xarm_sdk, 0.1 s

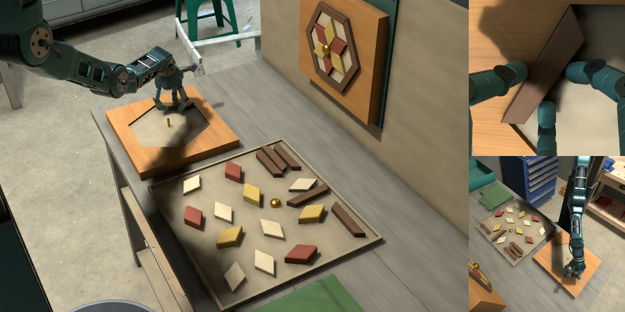R 533 377 49, 5 8 -100, -55 -83 -10, 40, tips 0 -29 153, 24 14 152, -24 14 152. Base. Camera -34 -1170 1098, 35 70 -62, 87 -49 -6
arm.set_servo_cartesian([532.8, 376.9, 49.2, -174.5, -0.1, -33.5])
arm.set_gripper_position(231)
arm.move_thumb(0.0, -29.0, 152.6)
arm.move_index(24.4, 14.1, 152.4)
arm.move_middle(-24.3, 14.1, 152.3)
base.move(0.0, 0.0, 0.0)

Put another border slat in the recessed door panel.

arm.set_servo_cartesian([532.6, 376.8, 49.1, -174.5, -0.1, -33.5])
arm.set_gripper_position(244)
arm.move_thumb(0.0, -29.6, 152.9)
arm.move_index(25.4, 15.1, 152.4)
arm.move_middle(-25.4, 15.1, 152.3)
